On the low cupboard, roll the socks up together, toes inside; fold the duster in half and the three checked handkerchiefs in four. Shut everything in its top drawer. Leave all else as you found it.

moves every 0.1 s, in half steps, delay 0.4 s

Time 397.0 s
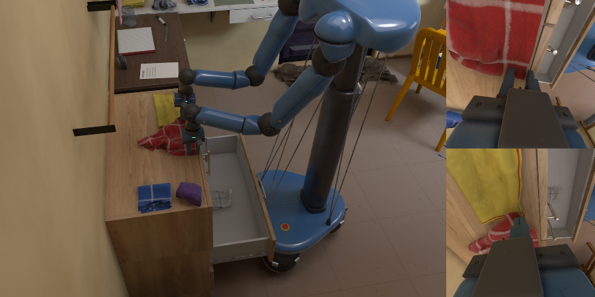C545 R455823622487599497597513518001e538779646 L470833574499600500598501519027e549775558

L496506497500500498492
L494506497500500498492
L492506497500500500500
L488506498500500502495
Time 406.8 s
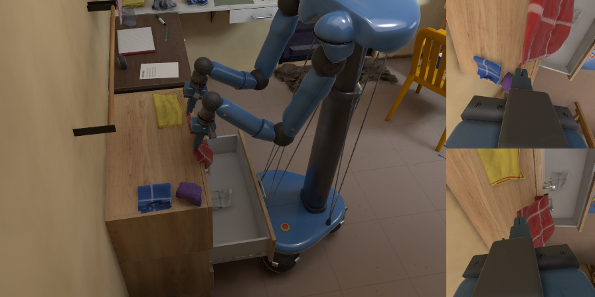C545 R464796602472596495594528517001e541779639 L473799549472596495594529518002e560780550

R464522496501500496500 L465522494501500496500
R466522496501500494500 L467522494501500496500
R467520494501500494500 L467520494501500494500
R469518494 L469518494
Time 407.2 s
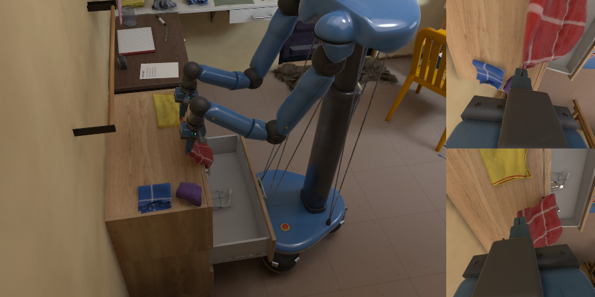C545 R455801601477597496596523517001e534775637 L465804548477597496596523518002e552777550

R469518494500500498500 L471518493500500498500
R470518497 L471516493500500498500
R472514497 L472516495
R472514495 L472516495
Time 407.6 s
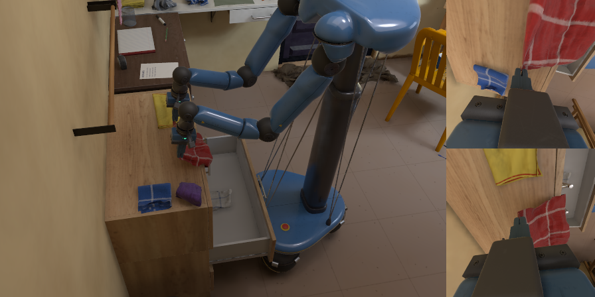C545 R448807600482598497597519518001e527771635 L457809546481598497597519518002e545773549

R474514495 L472514495
R474514495 L474512495
R476514496 L476512496
R476512496 L478512496
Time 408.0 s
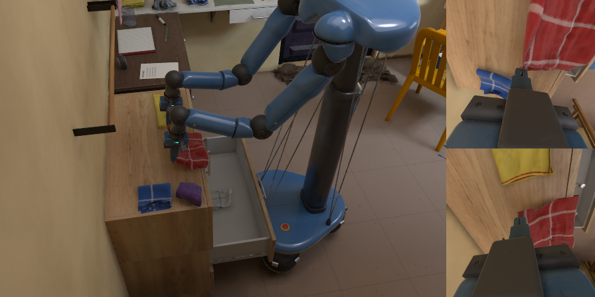C545 R441811598483598497597517518001e522768633 L451814545483599497597517518002e539770548

R480510498 L480510496
R488504500 L488506498
hold
hold
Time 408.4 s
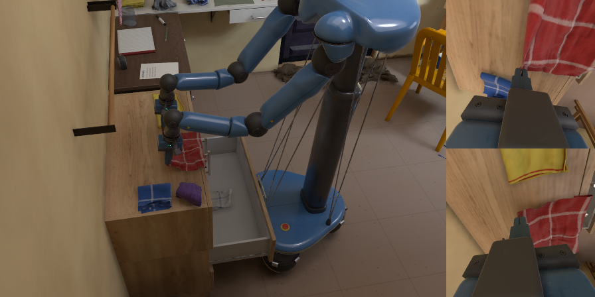C545 R435814597483598497597518518001e518764632 L445817544483599497597517518002e534766548

hold
R512482502502500502500 L512482500500500502500
R522464504 L522464502499500504500
R528458503499500504500 L528458503499500504500
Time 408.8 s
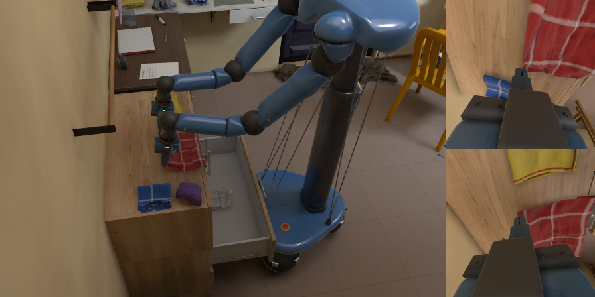C545 R432816597483598497597518518001e515762631 L442818543483598497597517518002e532764548

R528456503499500504500 L530458503497500504500
R528458505501500504500 L528456505497500504500
R528458505 L528456505499500504500
R528458505499500504500 L528458505499500504500
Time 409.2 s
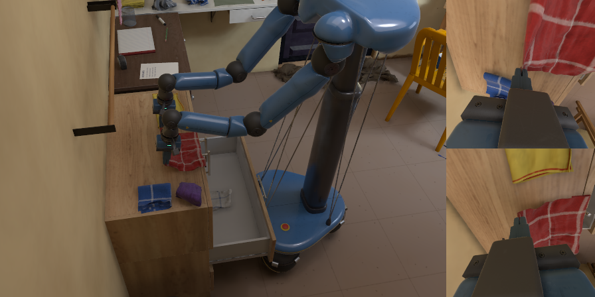C545 R434812597482598497597519518001e518764632 L444815544481598497597519518002e535766548

R530456505499500508500 L530456505499500506500
R531452506498500512500 L532454504499500508500
R531450506497500516500 L532452504498500510500
R531450506495500515500 L533450506498500512500
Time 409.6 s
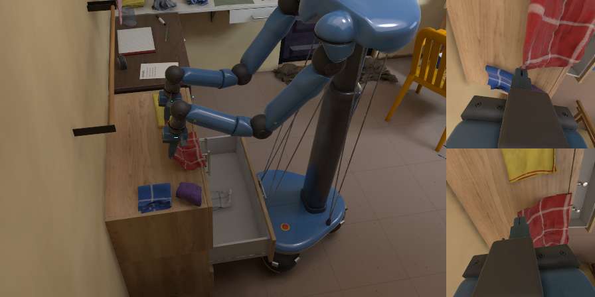C545 R440803598478598497596522518001e522768633 L449806545478597496596522518002e540770549

R531452506495500515500 L533450506497500516500
R531452506495502515500 L531452506497500516500
R531452506495502515500 L531452508497500516500
R532452504495500515500 L531452506499500516500
